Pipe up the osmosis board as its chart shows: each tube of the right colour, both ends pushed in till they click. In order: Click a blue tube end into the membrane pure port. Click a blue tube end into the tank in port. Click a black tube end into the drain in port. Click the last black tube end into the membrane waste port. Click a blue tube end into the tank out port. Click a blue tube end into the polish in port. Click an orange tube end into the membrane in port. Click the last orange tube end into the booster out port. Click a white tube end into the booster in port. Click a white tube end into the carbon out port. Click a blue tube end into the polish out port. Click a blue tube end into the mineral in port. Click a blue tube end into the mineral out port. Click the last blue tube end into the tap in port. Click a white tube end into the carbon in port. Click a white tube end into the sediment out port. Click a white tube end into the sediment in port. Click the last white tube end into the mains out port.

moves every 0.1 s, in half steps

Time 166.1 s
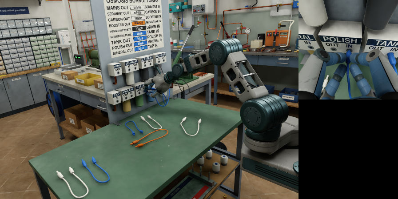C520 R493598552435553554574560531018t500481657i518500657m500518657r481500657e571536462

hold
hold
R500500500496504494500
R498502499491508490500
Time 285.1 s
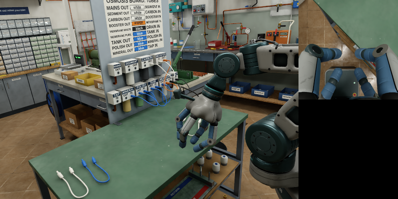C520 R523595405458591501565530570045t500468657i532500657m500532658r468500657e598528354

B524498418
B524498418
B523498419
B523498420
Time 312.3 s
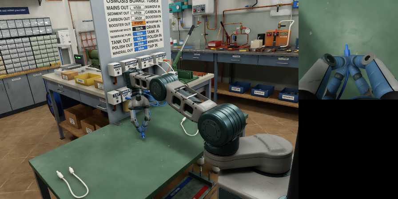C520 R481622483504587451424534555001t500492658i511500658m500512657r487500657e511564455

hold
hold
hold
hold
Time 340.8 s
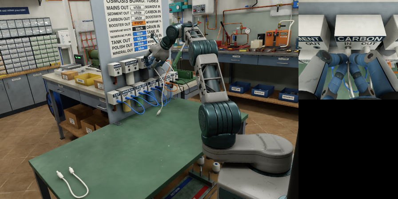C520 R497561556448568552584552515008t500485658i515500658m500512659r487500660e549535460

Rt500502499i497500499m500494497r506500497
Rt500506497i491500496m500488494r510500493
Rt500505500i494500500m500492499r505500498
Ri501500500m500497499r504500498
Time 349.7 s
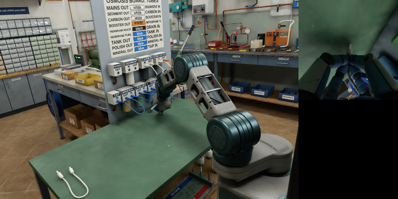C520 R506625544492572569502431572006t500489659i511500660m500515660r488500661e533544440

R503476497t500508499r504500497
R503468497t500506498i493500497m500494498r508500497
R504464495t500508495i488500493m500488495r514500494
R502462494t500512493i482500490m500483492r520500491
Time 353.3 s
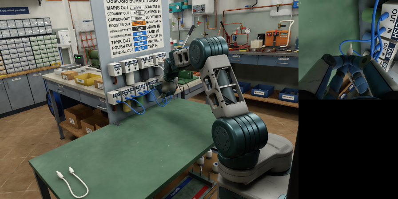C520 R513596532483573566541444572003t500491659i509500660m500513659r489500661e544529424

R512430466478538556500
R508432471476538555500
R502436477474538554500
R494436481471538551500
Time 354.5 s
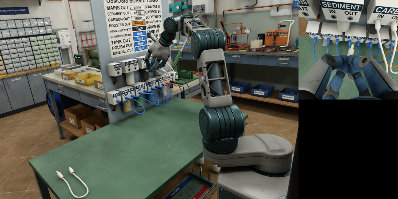C520 R497558530456579543590541517002t500491659i509500660m500512659r489500661e548525438

R442478554
R451488546
R471496528501498503500
R490498511
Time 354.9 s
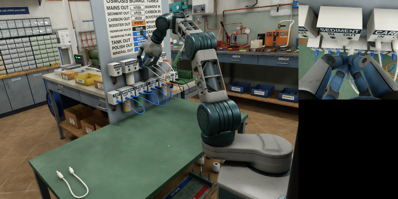C520 R488556538454579542589544515002t500491659i509500660m500512659r489500661e545528453

hold
R500500500501500503500
hold
hold
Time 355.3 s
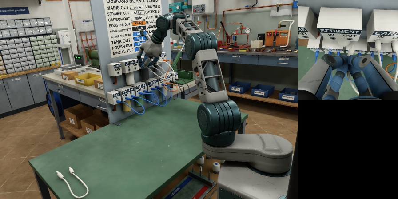C520 R488556538453578542588544515002t500491659i509500660m500512659r489500661e545528452

hold
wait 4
R500498500503496503500
R501498498505490508500
R501500496509486512500
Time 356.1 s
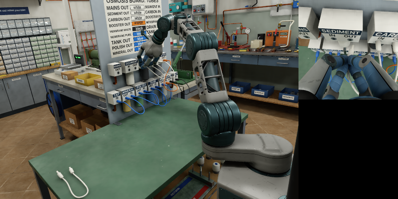C520 R488556538450576542586546519002t500491659i509500660m500512659r489500661e546527452

R501502498510486514500e512504490
R502502501512486515500
R504506501510486514500
R503508503509488512500
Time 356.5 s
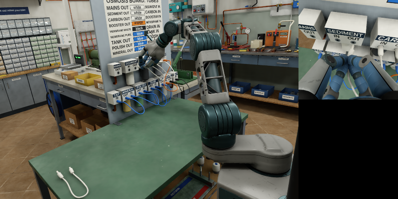C520 R488556538439567542579553531002t500491659i509500660m500512659r489500661e549528450

R501506504505492508500
R499504502503496503500
hold
hold
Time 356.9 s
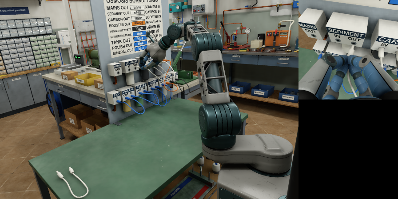C520 R488557539435563542576555536002t500491659i509500660m500512659r489500661e550528450

hold
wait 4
R494504504498498499500
R490508511498496499500
R490510511
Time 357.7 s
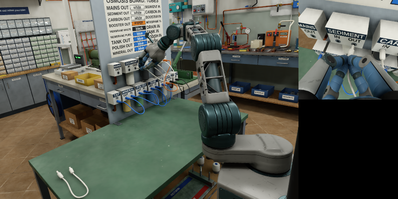C520 R487559540434564540575555536002t500491659i509500660m500512659r489500661e549529452

R493508508
R495506502
R494508504
R496506505
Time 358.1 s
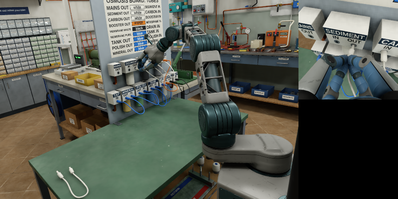C520 R486560541434564540575555537002t500491659i509500660m500512659r489500661e549530453

R496500505t500513493i481500489m500483491r521500488
Rt500510495i486500492m500488494r516500492
hold
Rt500511495i485500492m500487494r517500492
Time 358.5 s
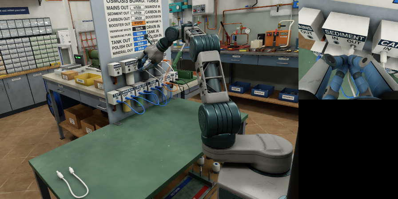C520 R485560541434564540575555537003t500490660i509500660m500512659r489500661e549530454

Rt500512494i483500491m500486493r518500490
Ri482500490m500485492r520500489
Rt500513493i481500489m500483491r521500488
Rt500514492i479500488m500482490r522500487
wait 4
R497498503
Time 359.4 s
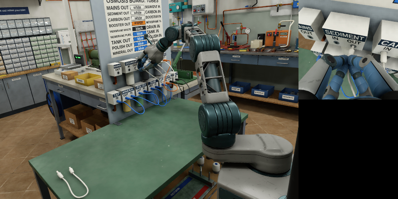C520 R485560541434564540575555537002t500491659i509500660m500512659r489500661e549530454

R494496504
R493498508
R492500510r522500488
R492500510t500508495i487500492m500488493r515500491
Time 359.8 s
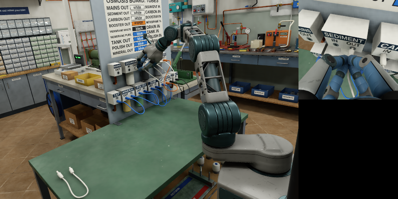C520 R484560543434564540575555536002t500491659i509500660m500512659r489500661e548530455

R494500504t500497498i500500496m500499497r502500495
Rt500491498i509500497m500506498r491500497
Rt500491499i510500498m500507499r492500497
Rm500507500r492500498
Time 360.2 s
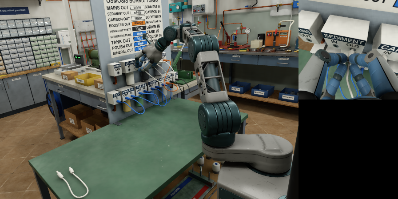C520 R484560543434564540575555537017t500482658i517500657m500518657r482500658e548531456

Rt500497500
Rm500501500r499500500
hold
R500502500499508497500
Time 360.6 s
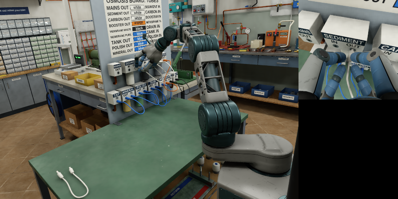C520 R484560543435564540576555536021t500480658i520500658m500520657r480500657e548531456

R498504499497516497500r501500500
R496504499497522497500
R496506501498524495500
R497506501498524495500
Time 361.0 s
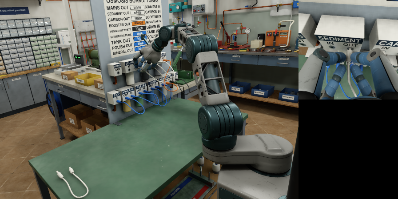C520 R483561543443567548582553523020t500480658i520500658m500520657r480500657e545530450

R498504499498520495500
R498502499499512497500
hold
R500500500500502500500
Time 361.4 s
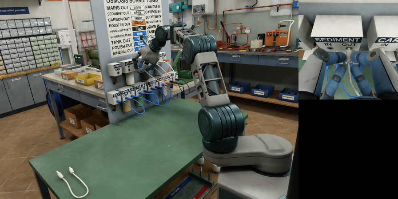C520 R483561543448568551584552516020t500480658i520500658m500520657r480500657e543529446

Rt500505500i495500500m500496500r505500500
hold
Rt500505500i495500500m500496500r505500500
Rt500503500i494500500m500496500r505500500
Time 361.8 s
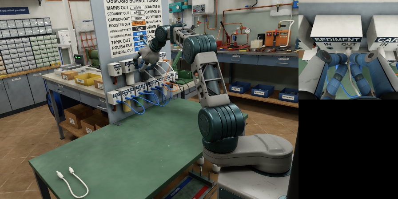C520 R483561543448568552584552516013t500484658i516500658m500517657r485500657e543529446

Rt500500499i500500499m500495500r505500500
Rt500500499i500500499m500495500r505500500
Rm500494500r505500500
Rm500493499r506500499
Rm500498499r507500499
Ri499500500m500495498r504500498
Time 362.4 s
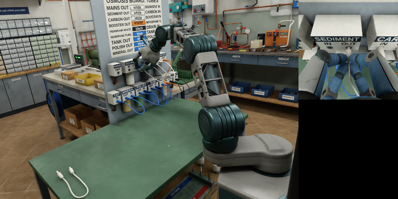C520 R483561543448568552584552516011t500484657i516500657m500515659r488500659e543529446

Rt500504498i494500497m500490495r509500495
Rt500504500i495500500m500491498r504500498
Ri500500501m500496498
Rt500499501i501500500m500495498
Rt500503498i494500497m500488494r512500495
Rt500505498i491500496m500486494r514500494
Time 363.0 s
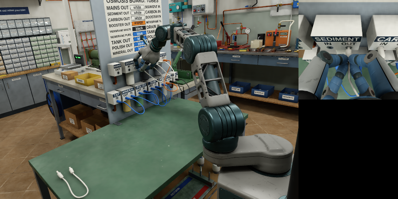C520 R483561543448568552584552516008t500487657i513500657m500514659r488500659e543529446

Rt500505498
R494500506
R490498509
R489498513
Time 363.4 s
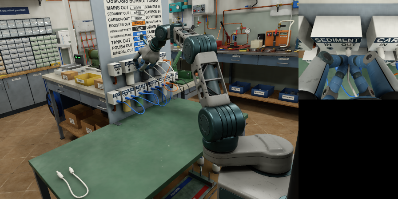C520 R483561543448568552584552516005t500488657i511500656m500513660r489500660e542530447

R487500512
R485500512
R485502512
R487502512t500501499i498500499m500491495r509500495
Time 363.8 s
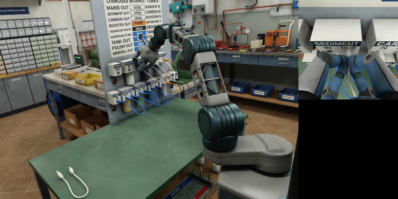C520 R482560545448568551584552516005t500488657i510500656m500513660r489500660e542530448

R487502512t500504498i495500497m500487493r513500493
R487502512
hold
hold
